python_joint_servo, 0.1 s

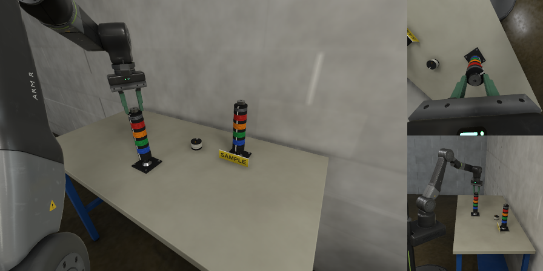R joints -6 37 70 0 73 164, 615 -10 247, 0 0 -100, -36 93 0, 38. Torso joints 473. Camera -37 -194 481, 87 -8 -49, -11 -99 -4
arm.servo_j([-0.099, 0.653, 1.217, -0.001, 1.275, 2.869])
arm.gripper.move(0.038)
torso.move(0.473)

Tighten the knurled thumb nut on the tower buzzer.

arm.servo_j([-0.099, 0.649, 1.224, -0.004, 1.265, 2.827])
